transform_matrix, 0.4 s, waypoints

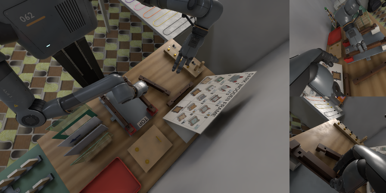R 387 132 70, 2 2 -100, -5 100 2, 12, tips 17 29 123, 24 58 125, 6 57 124, -14 42 57. L 450 345 245, 1 0 -100, -35 94 -1, 96, tips 17 13 122, 29 -106 123, 6 -107 125, -13 -40 67. Base. Camera 604 -61 805, -23 26 -94, 67 74 4
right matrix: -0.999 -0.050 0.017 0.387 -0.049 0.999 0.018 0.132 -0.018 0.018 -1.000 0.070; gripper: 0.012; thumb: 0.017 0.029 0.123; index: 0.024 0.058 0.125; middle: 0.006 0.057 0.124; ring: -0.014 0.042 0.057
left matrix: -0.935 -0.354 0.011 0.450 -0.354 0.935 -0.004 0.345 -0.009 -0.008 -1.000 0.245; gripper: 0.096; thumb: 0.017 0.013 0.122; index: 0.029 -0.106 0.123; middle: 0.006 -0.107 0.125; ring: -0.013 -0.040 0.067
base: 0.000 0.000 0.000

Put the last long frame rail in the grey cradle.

right matrix: -0.999 -0.049 0.017 0.387 -0.049 0.999 0.017 0.132 -0.018 0.016 -1.000 0.066; gripper: 0.000; thumb: 0.020 0.053 0.115; index: 0.023 0.044 0.119; middle: 0.006 0.047 0.119; ring: -0.013 0.042 0.057
left matrix: -0.935 -0.354 0.011 0.450 -0.354 0.935 -0.004 0.343 -0.009 -0.007 -1.000 0.244
